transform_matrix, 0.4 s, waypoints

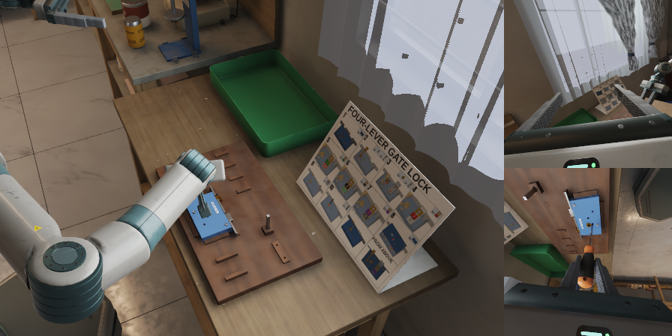R 479 -461 211, 42 51 -75, -77 64 0, 33. L 556 -101 513, 56 -83 -7, -83 -55 -12, 128. Base. Camera -51 -1135 1125, 51 47 -72, 67 -74 0
right matrix: -0.477 -0.772 0.420 0.479 -0.584 0.635 0.505 -0.461 -0.657 -0.004 -0.754 0.211; gripper: 0.033
left matrix: -0.058 -0.828 0.558 0.556 -0.128 -0.549 -0.826 -0.101 0.990 -0.119 -0.074 0.513; gripper: 0.128
base: 0.000 0.000 0.000

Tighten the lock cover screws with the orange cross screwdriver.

right matrix: 0.047 -0.998 -0.032 0.496 -0.752 -0.056 0.657 -0.503 -0.658 -0.007 -0.753 0.214; gripper: 0.000
left matrix: -0.058 -0.828 0.558 0.556 -0.127 -0.549 -0.826 -0.101 0.990 -0.119 -0.073 0.512
